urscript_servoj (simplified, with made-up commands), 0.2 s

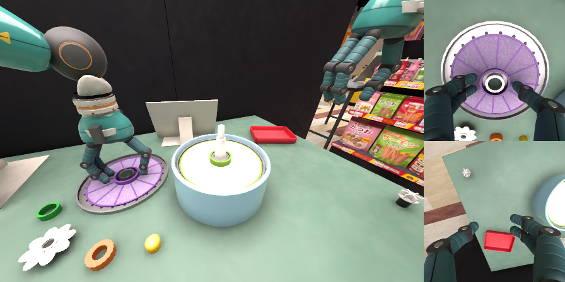R joints 72 86 -49 114 96 -92 -44, 419 -330 195, 0 0 -100, 0 100 0, 55, tips 0 -36 146, 12 35 147, -12 35 147. L joints 87 49 -85 94 -97 72 -25, 482 138 20, 0 0 -100, 1 -100 0, 61, tips 0 40 145, 12 -38 146, -12 -39 146. Torso joints 460. Base. Head -11 30. Camera 196 -17 251, 85 -16 -50, -19 -98 0
right: servoj([1.2548, 1.5094, -0.8587, 1.9971, 1.6825, -1.6056, -0.7659])
right: rq_move(145)
right: set_thumb([0.000, -0.036, 0.146])
right: set_index([0.012, 0.035, 0.147])
right: set_middle([-0.012, 0.035, 0.147])
left: servoj([1.5224, 0.8630, -1.4877, 1.6492, -1.6878, 1.2562, -0.4291])
left: rq_move(131)
left: set_thumb([0.000, 0.040, 0.145])
left: set_index([0.012, -0.038, 0.146])
left: set_middle([-0.012, -0.039, 0.146])
set_torso([0.460])
set_base([0.000, 0.000, 0.0000])
set_head([-0.1864, 0.5245])

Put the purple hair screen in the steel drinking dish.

right: rq_move(144)
right: set_thumb([0.000, -0.037, 0.146])
right: set_index([0.012, 0.036, 0.147])
left: rq_move(127)
left: set_thumb([0.000, 0.039, 0.145])
left: set_index([0.012, -0.039, 0.146])
left: set_middle([-0.012, -0.042, 0.146])
set_head([-0.1840, 0.5237])
